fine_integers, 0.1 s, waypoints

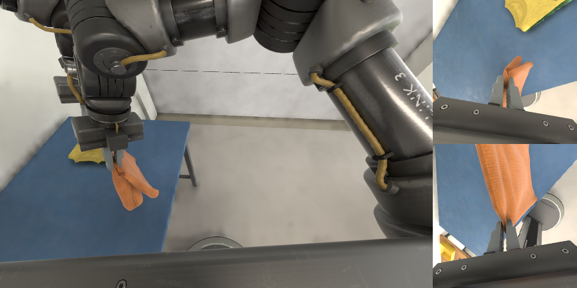R 329 228 1119, -24 32 -91, 56 -73 -40, 7. L 471 338 1119, -25 32 -91, 55 -72 -41, 8. Base. Head -3 53. Camera 123 -4 1446, 61 -3 -79, -5 -100 0
32891,22835,111940,-25955,-8792,1803,663,47052,33761,111916,-25921,-8787,1903,751,0,0,0,-515,9196

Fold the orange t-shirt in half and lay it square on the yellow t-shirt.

33066,22813,111851,-26077,-8698,1741,653,47226,33821,111863,-25902,-8859,1881,641,8829,5,6,-640,9164
